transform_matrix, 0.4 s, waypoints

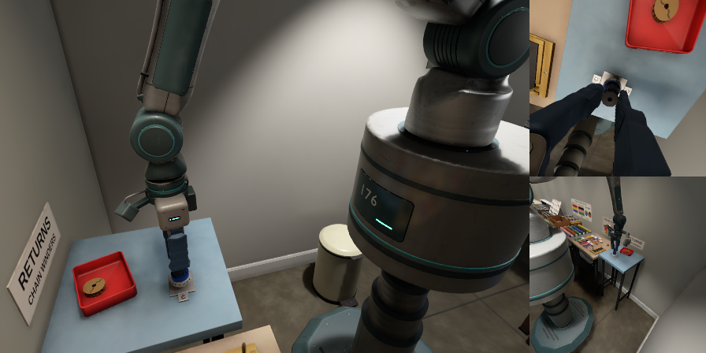R 546 -102 72, -1 -1 -100, 1 -100 1, 24. Base. Camera 580 373 496, -36 -80 -49, -92 40 3
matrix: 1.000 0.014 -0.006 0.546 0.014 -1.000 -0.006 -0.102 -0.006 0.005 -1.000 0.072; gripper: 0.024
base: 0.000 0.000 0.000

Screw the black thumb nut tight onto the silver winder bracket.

matrix: 1.000 0.014 -0.007 0.546 0.014 -1.000 0.004 -0.102 -0.007 -0.004 -1.000 0.072; gripper: 0.039
